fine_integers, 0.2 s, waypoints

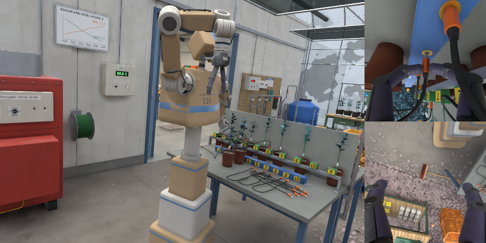R 274 -364 582, 0 0 -100, 0 100 0, 126, tips 0 -74 146, 0 74 147. L 91 629 74, 61 -7 -79, 2 100 -7, 7, tips 0 13 131, 0 -11 131. Base. Camera 648 -1255 625, -49 85 -18, 85 52 9
27427,-36363,58162,-1,-31403,-13,12610,0,-7438,14612,0,7363,14674,9101,62855,7351,-53,24884,-940,686,0,1277,13115,0,-1070,13082,0,0,0

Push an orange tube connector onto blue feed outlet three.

27429,-36360,58163,-3,-31404,-9,12610,0,-7436,14613,0,7360,14675,9109,62878,6981,-53,24882,-935,0,0,-57,12206,0,817,11880,7,-2,-2
